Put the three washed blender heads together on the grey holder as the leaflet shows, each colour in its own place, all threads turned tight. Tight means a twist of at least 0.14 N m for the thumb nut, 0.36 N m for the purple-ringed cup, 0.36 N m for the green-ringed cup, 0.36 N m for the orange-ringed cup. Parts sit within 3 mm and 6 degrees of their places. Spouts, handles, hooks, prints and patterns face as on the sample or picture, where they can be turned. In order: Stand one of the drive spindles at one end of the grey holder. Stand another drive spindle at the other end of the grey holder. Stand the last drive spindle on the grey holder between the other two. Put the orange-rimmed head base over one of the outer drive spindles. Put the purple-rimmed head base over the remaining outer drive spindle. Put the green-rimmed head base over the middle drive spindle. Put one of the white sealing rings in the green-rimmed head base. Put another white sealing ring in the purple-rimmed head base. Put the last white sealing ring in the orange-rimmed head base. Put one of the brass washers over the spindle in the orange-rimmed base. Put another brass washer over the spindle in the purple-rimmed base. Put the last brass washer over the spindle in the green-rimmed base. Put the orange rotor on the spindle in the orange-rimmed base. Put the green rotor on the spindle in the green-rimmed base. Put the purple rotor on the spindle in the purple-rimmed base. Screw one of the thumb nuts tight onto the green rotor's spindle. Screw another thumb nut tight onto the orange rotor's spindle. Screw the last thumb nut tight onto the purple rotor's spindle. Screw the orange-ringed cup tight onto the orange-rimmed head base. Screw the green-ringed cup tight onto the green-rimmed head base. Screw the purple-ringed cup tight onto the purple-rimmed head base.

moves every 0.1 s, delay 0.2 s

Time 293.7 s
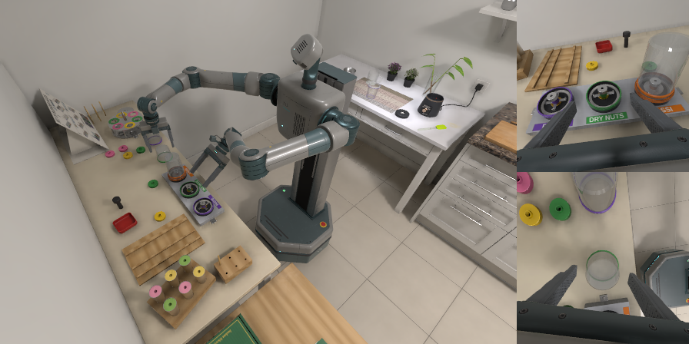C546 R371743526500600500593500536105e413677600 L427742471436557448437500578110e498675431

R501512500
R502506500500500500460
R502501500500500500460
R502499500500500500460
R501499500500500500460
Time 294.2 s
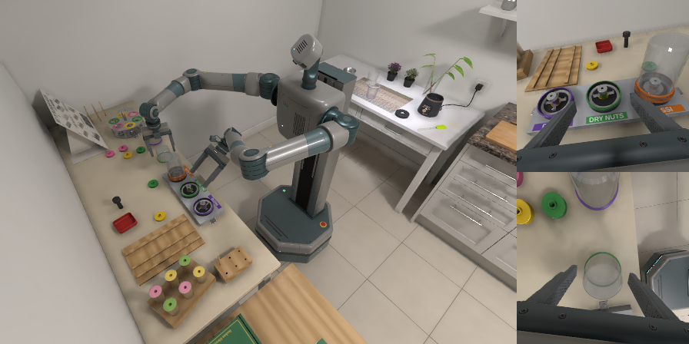C546 R371749526500600500593500536088e413679600 L427742471436557448437500578110e498675431

R501499500500500500490
R501499500500500500490
R501499500500500500490
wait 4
R502490500
R502480499500499501500
R505463494500494501500
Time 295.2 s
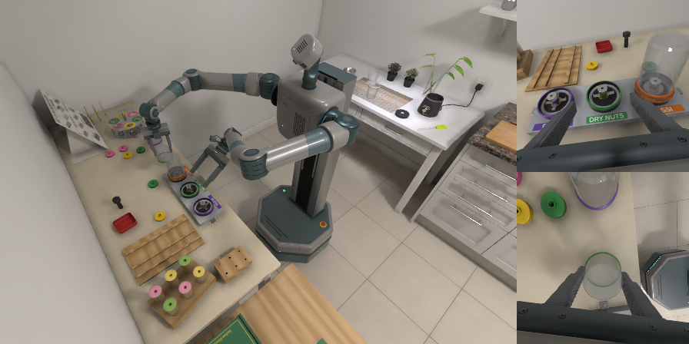C546 R371749526500600500593499536073e413679600 L427742471436557448437500578110e498675431

R509448489500487500500 L502498500
R515435481500478500500
R521427474500470500500e496470479
R524423469501464500500e496466472
R527423467501460500500
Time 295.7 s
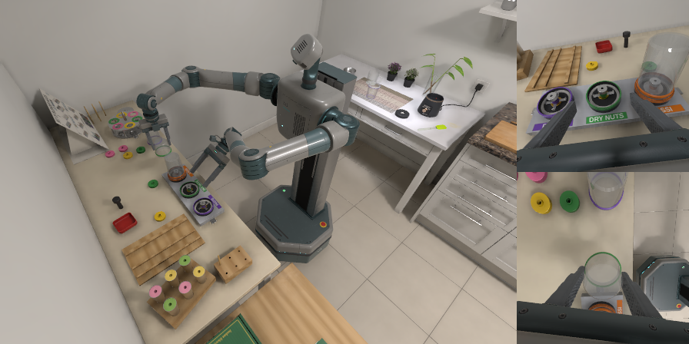C546 R376726520500600500581500559073e412671597 L427742471436557448437500578110e498675431

R530427462501455500500e498463463
R533436458500450500500e500459461
R536453453500445500500e502459460
R538471451500442500500e502469460
R539487449500440500500e501484459
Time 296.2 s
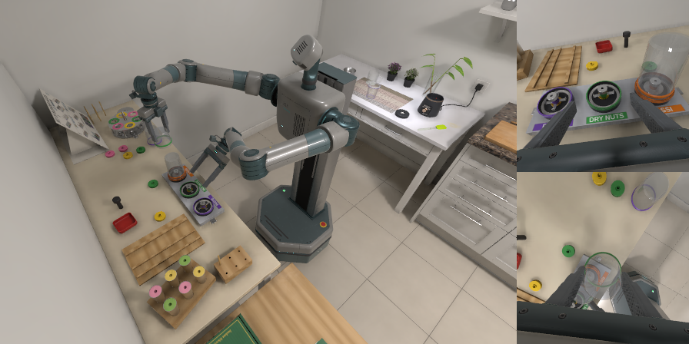C546 R388701503500600500527500596073e412656584 L427742471436557448437500578110e498675431

R539496449500439500500e500495456
R539501448500438500500e501499456
R540504448500438500500
R540510448500438500500
R539519449500439500500
